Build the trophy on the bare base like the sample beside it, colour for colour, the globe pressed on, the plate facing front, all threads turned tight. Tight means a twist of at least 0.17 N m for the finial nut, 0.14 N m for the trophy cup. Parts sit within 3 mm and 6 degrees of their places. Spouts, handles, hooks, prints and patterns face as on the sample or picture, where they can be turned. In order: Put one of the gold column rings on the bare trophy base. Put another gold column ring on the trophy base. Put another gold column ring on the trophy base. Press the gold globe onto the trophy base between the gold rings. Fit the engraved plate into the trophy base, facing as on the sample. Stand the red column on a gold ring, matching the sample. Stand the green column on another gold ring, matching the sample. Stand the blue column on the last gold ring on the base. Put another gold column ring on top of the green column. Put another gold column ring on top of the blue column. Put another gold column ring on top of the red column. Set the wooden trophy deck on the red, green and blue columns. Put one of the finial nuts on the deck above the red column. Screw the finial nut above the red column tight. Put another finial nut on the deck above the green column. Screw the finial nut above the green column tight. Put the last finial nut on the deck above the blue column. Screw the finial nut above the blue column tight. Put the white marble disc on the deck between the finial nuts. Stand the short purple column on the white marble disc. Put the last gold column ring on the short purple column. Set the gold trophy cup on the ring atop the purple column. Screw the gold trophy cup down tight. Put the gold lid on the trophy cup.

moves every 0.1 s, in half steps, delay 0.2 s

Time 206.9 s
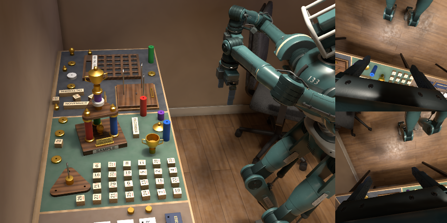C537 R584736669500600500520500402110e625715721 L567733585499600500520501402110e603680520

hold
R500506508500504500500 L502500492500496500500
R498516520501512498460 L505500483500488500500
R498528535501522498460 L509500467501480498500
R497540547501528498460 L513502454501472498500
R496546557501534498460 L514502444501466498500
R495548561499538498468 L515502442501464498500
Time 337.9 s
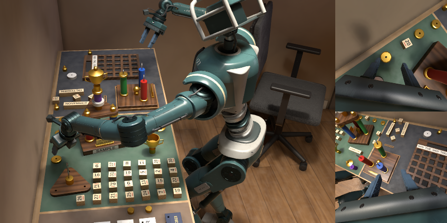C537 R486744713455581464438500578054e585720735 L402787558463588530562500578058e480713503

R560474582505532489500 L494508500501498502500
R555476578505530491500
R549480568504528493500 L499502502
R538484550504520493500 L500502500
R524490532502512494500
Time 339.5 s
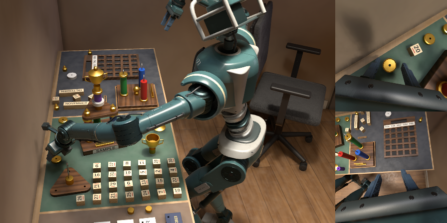C537 R506735740454588486471500596054e599715734 L398797558460586530560500580058e477717506

L500510500
hold
hold
L500500500500500500460
L500500500500500500460
L500500500500500500460
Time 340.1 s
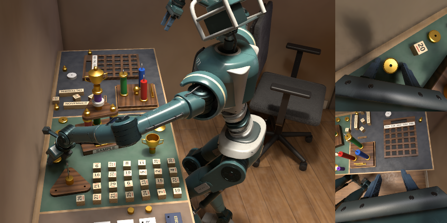C537 R506735740454588486471500596054e599715734 L398800558460586530560500580058e477718507

L500500500500500500460
L500500500500500500460
hold
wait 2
L500478500e501486496
L502454501
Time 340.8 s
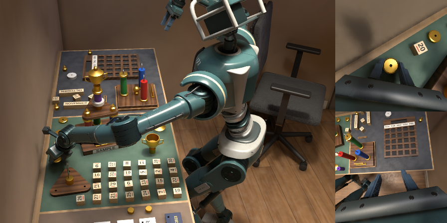C537 R506735740454588486471500596054e599715734 L398800558460586530560500580039e477718507

L514436502500504500500
L530430502498512499500
L555426505500522500500
L576424509500530500500
L587428510500534500500
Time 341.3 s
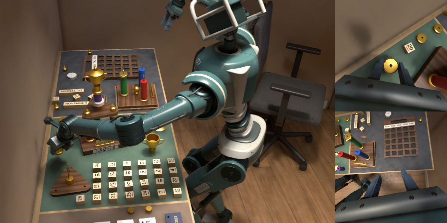C537 R506735740454588486471500596054e599715734 L404784558462586533567500575039e483712499

L590428511501536498500
L591428516501536498500
L591430522501536498500
L591436530501536498500
L593440537501538498500
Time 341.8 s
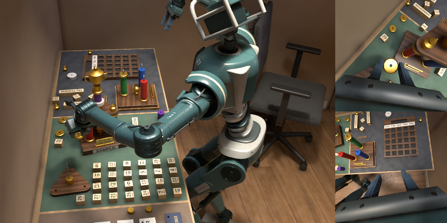C537 R506735740454588486471500596054e599715734 L428765562474586543586501550039e497713488

L593448547499538498500
L592454555499538498500
L591462566501538498500
L588468571501536498500
L585472574500534500500e468474524
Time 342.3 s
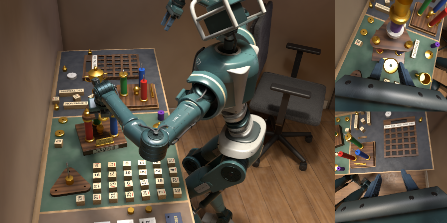C537 R506735740454588486471500596054e599715734 L454750577492587549599500515039e498712487

L584474576500534500500e463464529
L579476581501532498500
L573480587501528498500
L563488593502520499500
L553492598502514499500
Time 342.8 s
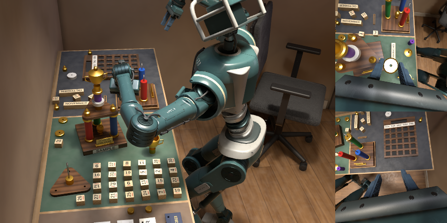C537 R506735740454588486471500596054e599716734 L473745597505587549599500489039e487703497

L539496605e442448596
L525500609502498501500e448448608
L512506610502490501500e457456615
L503512613502486501500e464464619
L497514612502484501500e474472620
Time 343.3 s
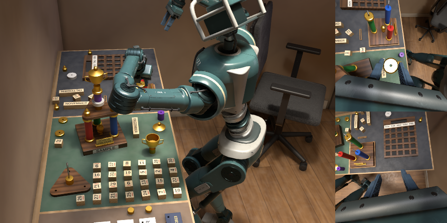C537 R506735740454588486471500596054e599716734 L483745628507587549599500487039e472690524

L495514613502482501500e484476620
L492514614502480501500
L492514614502480501500
L492512608502482501500
L494512602502484501500
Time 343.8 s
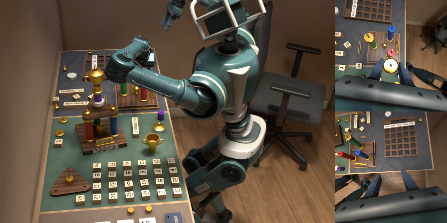C537 R506735740454588486471500596054e599716734 L482748655500587549600500501039e468684556

L495510592502484501500
L493510581502486501500
L494512559501490502500
L493518538502494501500
L495514517500496500500
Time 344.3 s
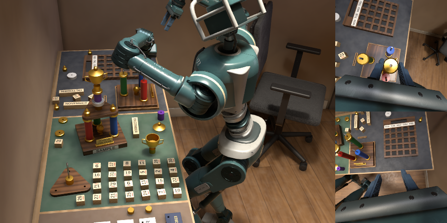C537 R506735740454588486471500596054e599716734 L481751677494587549599500513039e472686579

L496508507
hold
hold
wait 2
L500500500
hold
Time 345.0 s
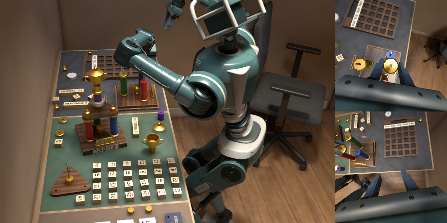C537 R506735740454588486471500596054e599716734 L481753679493587549599500514039e472688581

hold
L497502510
L497502518
L495502526
L494500527
L494500527
L497502524502500501500
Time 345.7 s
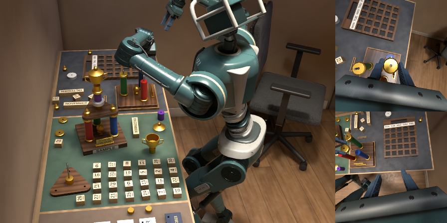C537 R506735740454588486471500596054e599716734 L480754684493587549599500514039e473690585

L496502520
L498502514
L498504508
L499510502e503498505
L500512500
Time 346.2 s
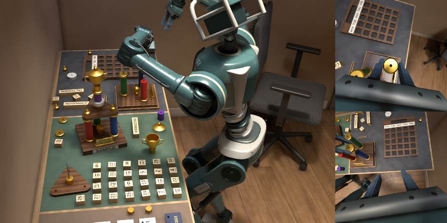C537 R506735740454588486471500596054e599716734 L479755689493587549599500514039e474692589

L500512500
L500516500
L500518500
L501520498
L501518498
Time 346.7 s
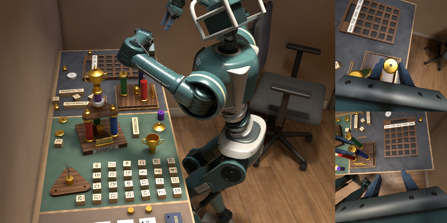C537 R506735740454588486471500596054e599715734 L479758689493587550599500514039e474693590

L500512500
hold
hold
hold
L500504500
L500516500
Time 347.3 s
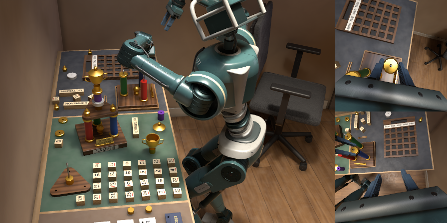C537 R506735740454588486471500596054e599715734 L479761689493587550599500514039e474694590

L500524500
L500520500
L500512500
hold
hold
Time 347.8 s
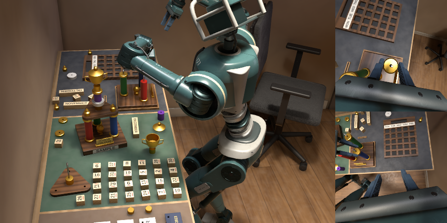C537 R506735740454588486471500596054e599715734 L479765689493587550599500514039e474696591

L500502500500500500515
hold
hold
hold
L501496498
L500480492
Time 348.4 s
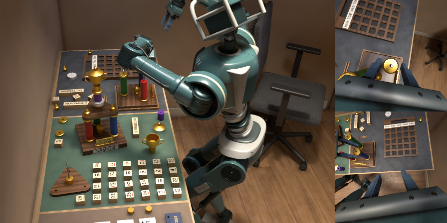C537 R506735740454588486471500596054e599715734 L479766689493587550599500514054e474696591

L501462484
L499446475498500499500
L495436465496502499504
L480434455494510498500
L462434445492516500500
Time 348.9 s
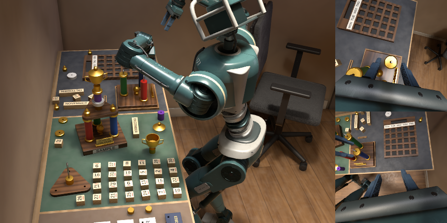C537 R506735740454588486471500596054e599715734 L479755683493587549599500514054e473690585

L451434438490518499500
L448432435490518499500
L446432433490520499500
L446436435490520499500
L442442434489518501500
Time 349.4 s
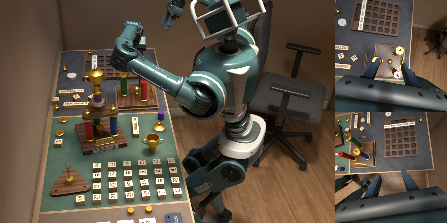C537 R506735740454588486471500596054e599715734 L468739669500590543600500500058e469687569

L434448431491516502500
L429460430494514500500
L422476430496510499500
L417492435498506499500e495510465
L414506436502504501500e493514467
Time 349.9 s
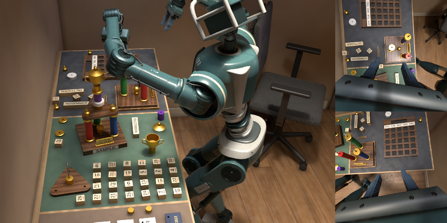C537 R506735740454588486471500596054e599715734 L451725650506593536599500485058e467687558

L415518440504500501500
L412530444504496499500
L413536446506494500500
L415540447508494500500
L420546446509490498500
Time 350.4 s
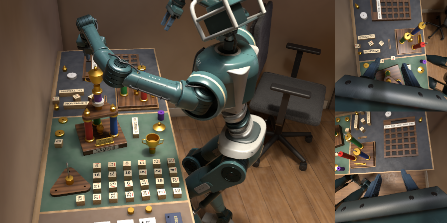C537 R506735740454588486471500596054e599716734 L428729633507592538599500484058e465693550

L426556448511488499500
L433566450513484499500
L441572452515480500500
L451580455515476500500
L460588457516474501500
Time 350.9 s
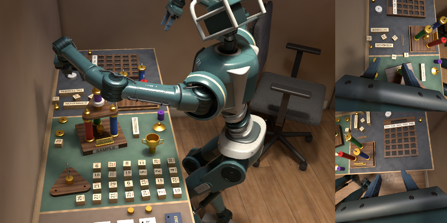C537 R506735740454588486471500596054e599716734 L407745618502587549600500497058e463705543

L468594460518472503500e508544444
L474594461518470503500e512544445
Re500496500 L477592464518470503500
L478588467516472502500
L480578469515474504500
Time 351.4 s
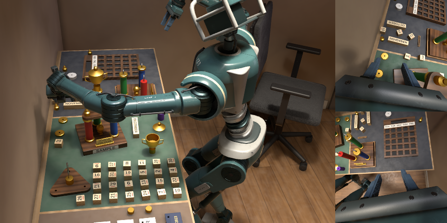C537 R506736740454588486471500596054e599716734 L398770607486578561597500523058e465717529

L481574472513478506500
L487558482509484505500
L493544490506490502500
L495526495
L499512498
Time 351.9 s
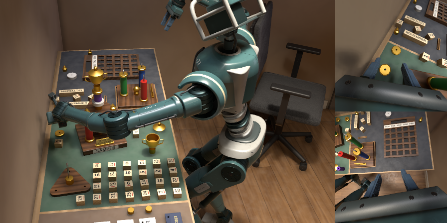C537 R506735740454588486471500596054e599715734 L394787601473571565592500539058e468727524

L500504500
L500502500
hold
hold
hold
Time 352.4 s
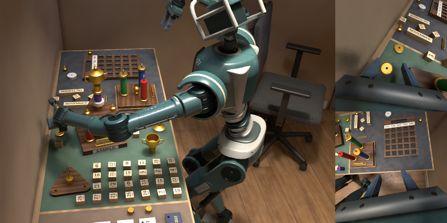C537 R506735740454588486471500596054e599715734 L394789600472571565592500540058e468728524

L496514499
L492530498
L493540496
L495538496
L499532498
L498522499
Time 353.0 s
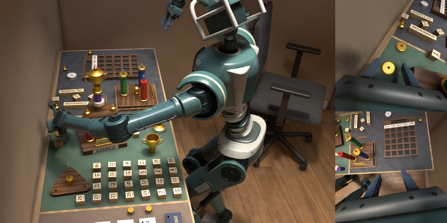C537 R506735740454588486471500596054e599715734 L393796600472571565592500540058e468733527

L498510499
hold
hold
L500500500500500500460
L500500500500500500460
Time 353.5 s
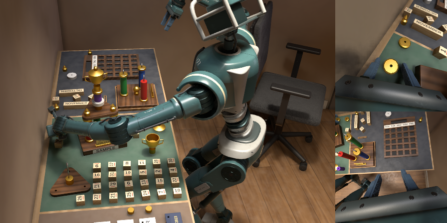C537 R506735740454588486471500596054e599715734 L392800600472571565592500540058e468735528

L500500500500500500460
L502500501500500500460
L500500500500500500460
hold
hold
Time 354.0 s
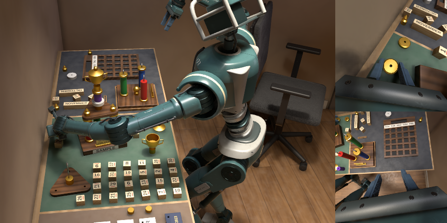C537 R506735740454588486471500596054e599715734 L392799600472571565592500540039e468735528

hold
L500478500
L501456502
L502434507
L506422516500502500500
L510410532500506500500
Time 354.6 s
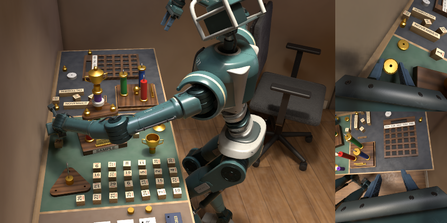C537 R506735740454588486471500596054e599715734 L393794600472571565592500540039e468730526

L514404546500510500500
L516400554500510500500
L518402553500510500500
L518400553500508500500
L518400555500508500500
